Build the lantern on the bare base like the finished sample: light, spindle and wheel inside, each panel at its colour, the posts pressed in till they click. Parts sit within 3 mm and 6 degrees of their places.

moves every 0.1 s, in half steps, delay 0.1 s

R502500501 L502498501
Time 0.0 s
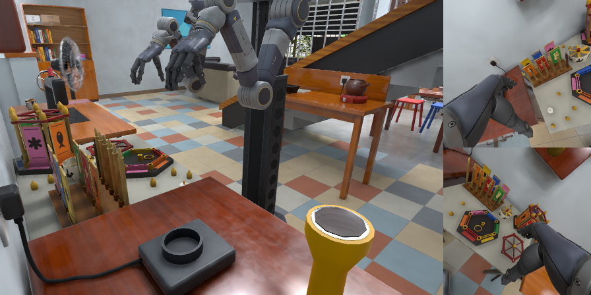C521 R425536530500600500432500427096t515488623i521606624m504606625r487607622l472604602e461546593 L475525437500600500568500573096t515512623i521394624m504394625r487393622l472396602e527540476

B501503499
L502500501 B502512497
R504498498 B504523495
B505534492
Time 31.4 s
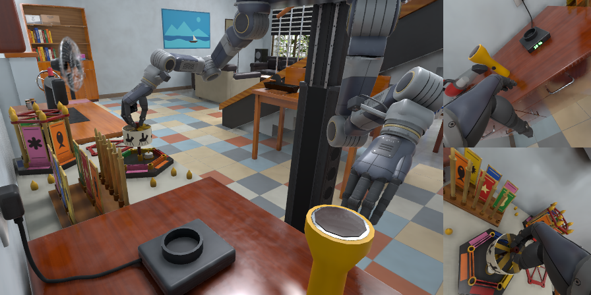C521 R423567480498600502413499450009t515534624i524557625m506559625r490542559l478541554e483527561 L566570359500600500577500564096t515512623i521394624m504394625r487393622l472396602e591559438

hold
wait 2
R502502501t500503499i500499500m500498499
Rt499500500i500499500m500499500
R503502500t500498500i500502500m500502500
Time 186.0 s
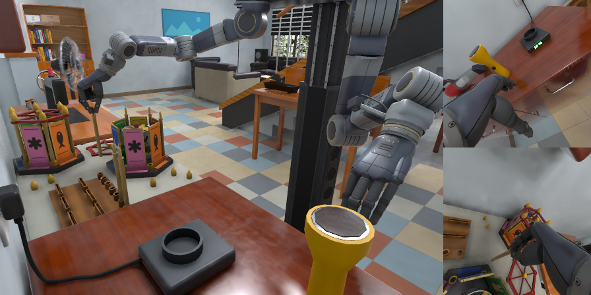C521 R390554474497600499402497483000t515540625i524554626m506553625r490541562l479540556e459506546 L566570359500600500577500564096t515512623i521394624m504394625r487393622l472396602e591558439

hold
hold
R510498501
R517498501499500502500
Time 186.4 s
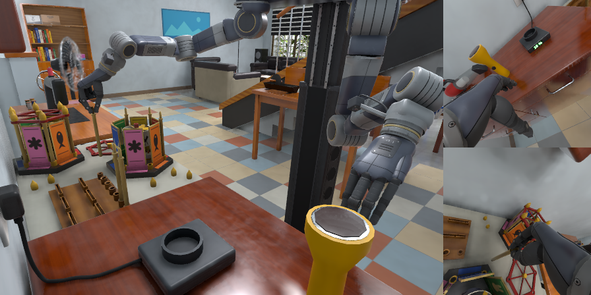C521 R390553474497600499402497483000t515540625i524554626m506553625r490541562l479540556e459506546 L566570359500600500577500564096t515512623i521394624m504394625r487393622l472396602e591558439

R525500505
R532500506e510502516
R535502506e510502516
R535504506e511506515
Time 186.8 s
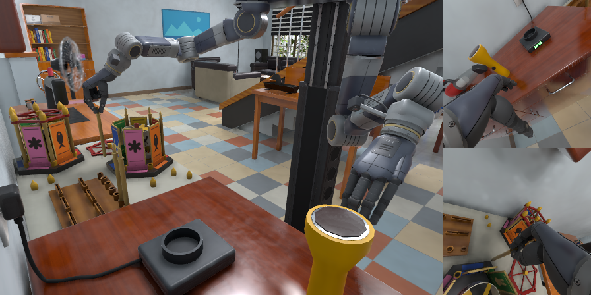C521 R395554475497600499402496483000t515540625i524554626m506553625r490541562l479540556e462507550 L566570359500600500577500564096t515512623i521394624m504394625r487393622l472396602e591558439

R529502506e511508515
R523500504e508506512
R519502503e506504508
R513502503500500500500e503502503
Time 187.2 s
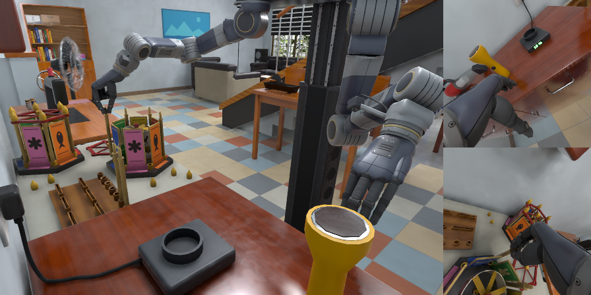C521 R401555476497600499402496483000t515540625i524554626m506553625r490541562l479540556e464509553 L566570359500600500577500564096t515512623i521394624m504394625r487393622l472396602e591558439

R509500502
hold
R503502500
R503506500
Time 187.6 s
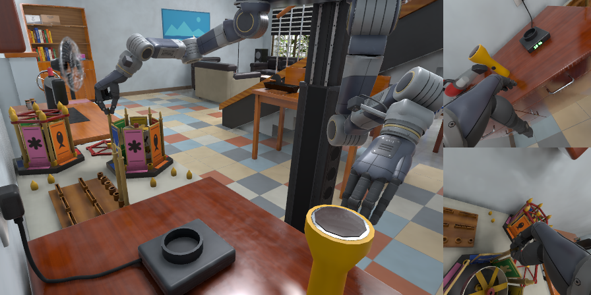C521 R402555476497600499402496483000t515540625i524554626m506553625r490541562l479540556e464509553 L566570359500600500577500564096t515512623i521394624m504394625r487393622l472396602e591558439

R503512500
R502514501
hold
hold
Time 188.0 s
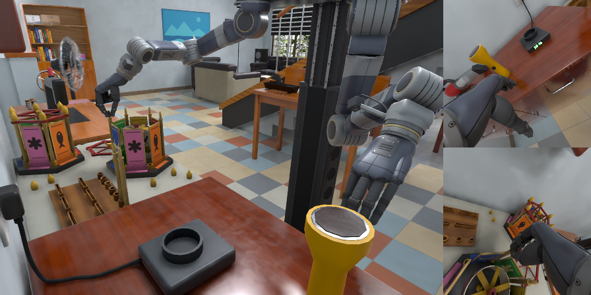C521 R402558476497600499402497483000t515540625i524554626m506553625r490541562l479540556e465511553 L566570359500600500577500564096t515512623i521394624m504394625r487393622l472396602e591558439

R503498500
hold
hold
R503500500
R502506501
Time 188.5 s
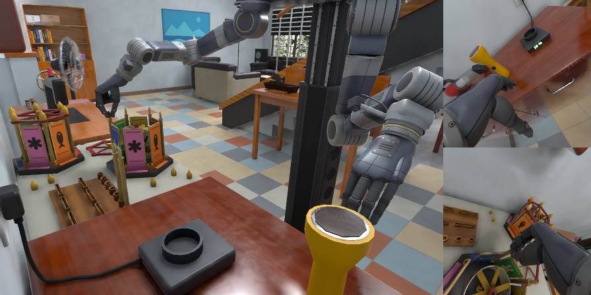C521 R402558476497600499402497483000t515540625i524554626m506553625r490541562l479540556e465511553 L566570359500600500577500564096t515512623i521394624m504394625r487393622l472396602e591558439

R502508501
R502508501
R503508500
R503510500
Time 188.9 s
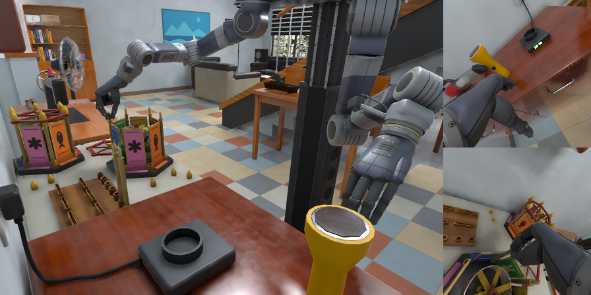C521 R402560476497600499402496483000t515540625i524554626m506553625r490541562l479540556e465512553 L566570359500600500577500564096t515512623i521394624m504394625r487393622l472396602e591558439

R503512500
R503514503
R503518503
R502520501
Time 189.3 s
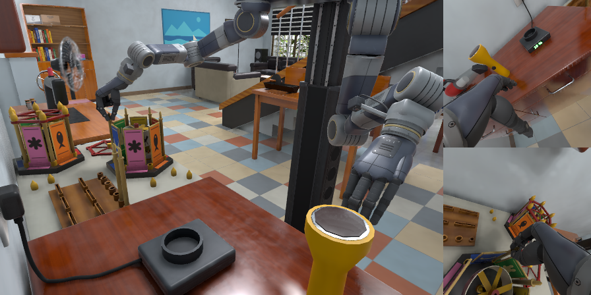C521 R402561476496600498402496483000t515539625i524553625m506551623r490541562l479540556e466513553 L567570359500600500577500564096t515512623i521394624m504394625r487393622l472396602e591558439

R502524501
R503528503
R502500501
R503500500500500497500
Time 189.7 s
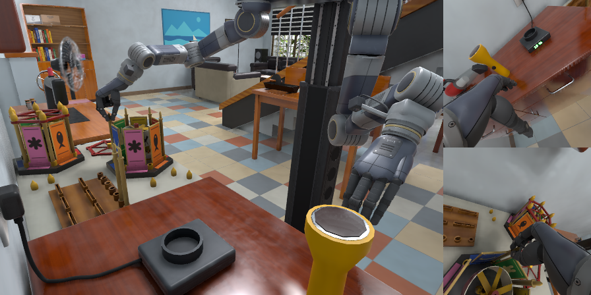C521 R402561476495600498402495483000t515539625i523553625m506551623r490541562l479540556e466513552 L567570359500600500577500564096t515512623i521394624m504394625r487393622l472396602e591558439

hold
hold
hold
R503502500
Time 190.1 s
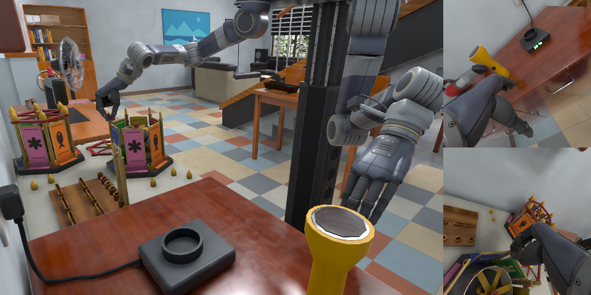C521 R402561476496600498402496483000t515539625i524553626m506551624r490541562l479540556e466513553 L566570360500600500577500564096t515512623i521394624m504394625r487393622l472396602e591558439

R506502500t501503499r500500499
Rt501499499i500502500m500504501r500500501l500500501
Rt500494499i501508500m500509501r500500502l500500502
R504500498t500492500i501510501m500510502
R504500498i500508500m500511502r500500502l500500502
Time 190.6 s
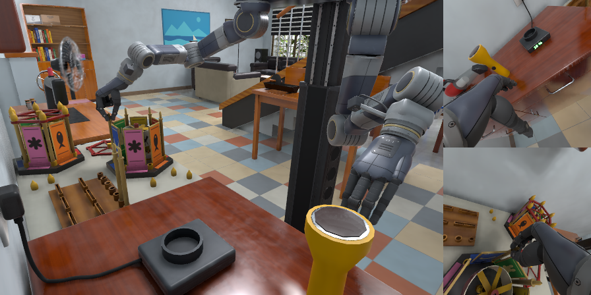C521 R402561476496600498402496483004t515537624i524557625m506555623r490541564l478539558e466513553 L566570359500600500577500564096t515512623i521394624m504394625r487393622l472396602e591558439

Ri499503500m500509502r500500502
Rm501508502
R502494501m501507502
R502482501
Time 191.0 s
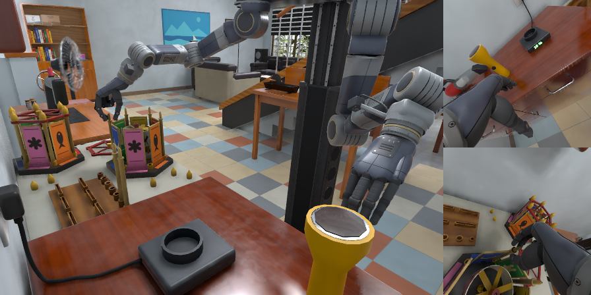C521 R403561476496600498402496483016t515532624i523563626m506562625r490541566l478539559e466513553 L567570359500600500577500564096t515512623i521394624m504394625r487393622l472396602e591558439

R501468498m500500501
R503460497500500500500m500497500
R509454486t500498500i500502500m500498499e484474491
R517450467e476470479
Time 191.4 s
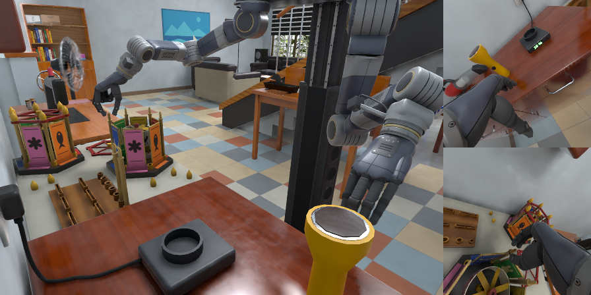C521 R403554475496600498402496483017t515531624i523563626m507564626r490541566l478539559e464509552 L566570359500600500577500564096t515512623i521394624m504394625r487393622l472396602e591558439

R527454444e470476461
R535464422500498500500e466482445
R541476409500494500500e466486432
R543490406500492500500e471492426
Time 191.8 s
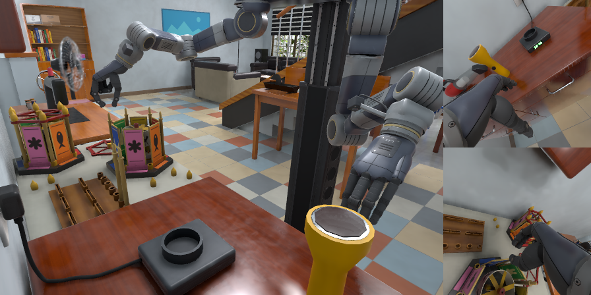C521 R408546464496600498402496482020t515529625i523565626m507564625r490541566l478539559e458505545 L566570360500600500577500564096t515512623i521394624m504394625r487393622l472396602e591558439

R543502406500490500500e477496422
R545512407501490498500e482500422
R545516407500490500500e488504419
R545520407500490500500e493504418
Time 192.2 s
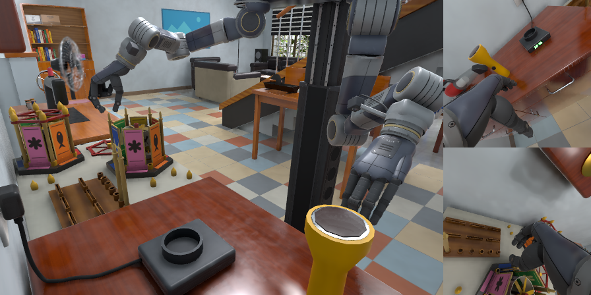C521 R418546440497600499403497474020t515529625i523565626m507564625r490541566l478539559e453504524 L566570359500600500577500564096t515512623i521394624m504394625r487393622l472396602e591558439

R545520407500490500500e499504418
R543520408500490500500e504506417
R540518419500492500500e508504423
R534514432e510500432
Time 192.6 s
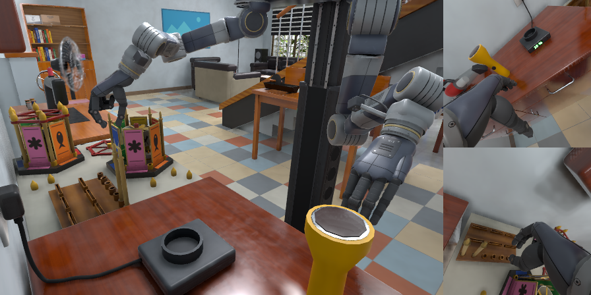C521 R427551419498600499406498467020t515529625i523565626m507564625r490541566l478539559e453505506 L566570359500600500577500564096t515512623i521394624m504394625r487393622l472396602e591558439

R525508448499498502500
R517504467
R511502483
hold
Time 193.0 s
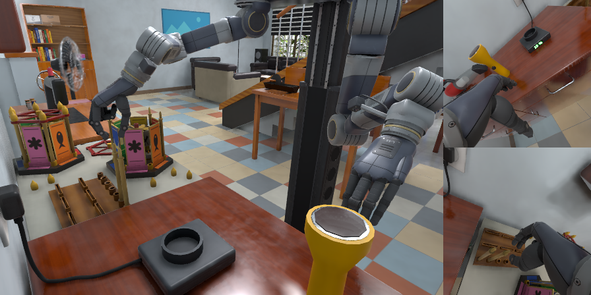C521 R432553408497600499406497466020t515529625i523565626m507564625r490541566l478539559e455505497 L567570359500600500577500564096t515512623i521394624m504394625r487393622l472396602e591558439

hold
hold
hold
hold
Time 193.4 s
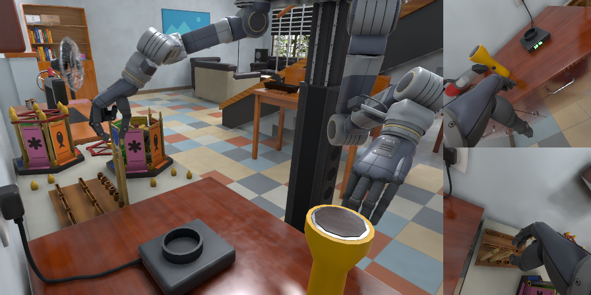C521 R432553408497600499406497466020t515529625i523565626m507564625r490541566l478539559e455505497 L567570359500600500577500564096t515512623i521394624m504394625r487393622l472396602e591558439

hold
hold
R500500503
hold
hold
R500498503
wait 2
R500508503
R500520503t500504500i500496500m500497500
R500528503t500506500i500494500m500495500
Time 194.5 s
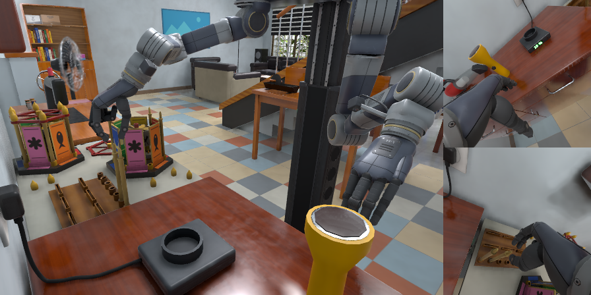C521 R432555408497600499406497466020t515529625i523565626m507564625r490541566l478539559e455507498 L567570359500600500577500564096t515512623i521394624m504394625r487393622l472396602e591558439

R500530503i500494500
R500524503t500505500i500493500m500495500
R502516501t500505500i500494500m500495500
R502508501t500505500i500493500m500495500
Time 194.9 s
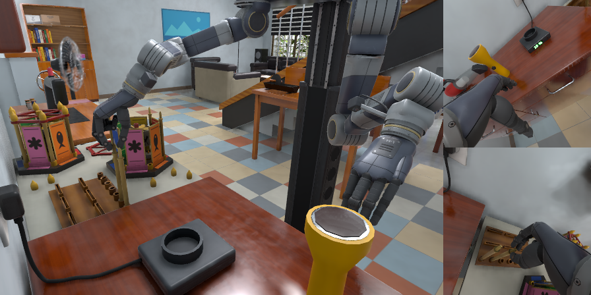C521 R432561409497600499406497466007t515536625i524557626m507559625r490541566l478539559e456510498 L567570359500600500577500564096t515512623i521394624m504394625r487393622l472396602e591558439

Rt500505500i500494499m500495500
Rt500502500m500495500
Rt501504499m499498499r500500499l501500500
Rt501505498r500500498l501500498
